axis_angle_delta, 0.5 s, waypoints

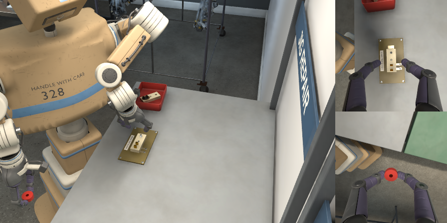R 357 -271 932, -1 -1 -100, 76 -65 0, 23, tips 0 -20 146, 0 19 145. L 291 138 915, -26 34 -91, 80 60 0, 47, tips 0 32 146, 0 -32 147. Base. Camera 1036 -298 1699, -61 47 -64, 61 79 0

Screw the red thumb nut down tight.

right position: 0.0 0.0 0.0; gripper: 0.8; thumb: 0.0 2.0 -0.8; index: 0.0 -2.7 -1.2
left position: 0.0 0.0 0.0; rotation: 1.00 0.05 0.05 0.1; thumb: 0.0 0.0 0.0; index: 0.0 0.0 0.0
base: 0.1 0.0 4.7
